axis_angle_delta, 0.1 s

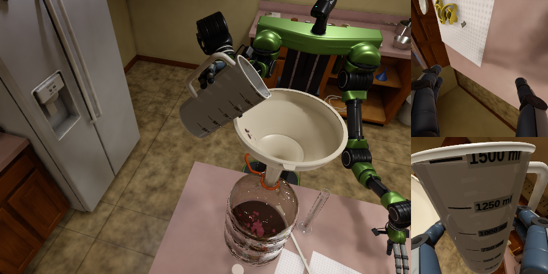R 835 -254 1722, 98 18 -3, 15 -66 74, 97, tips 0 -58 145, 12 57 147, -12 56 147. L 749 462 1008, 63 22 -74, -77 10 -63, 126, tips 0 75 145, 12 -74 147, -12 -74 147. Camera 1332 -153 2114, -66 -19 -72, -29 96 0

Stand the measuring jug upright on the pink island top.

right position: -0.5 -0.7 0.0; rotation: 0.96 0.28 -0.04 5.8; gripper: 8.3; thumb: 0.0 2.8 0.0; index: 0.0 -2.2 0.0; middle: 0.0 -2.1 0.0
left position: 0.0 0.0 0.0
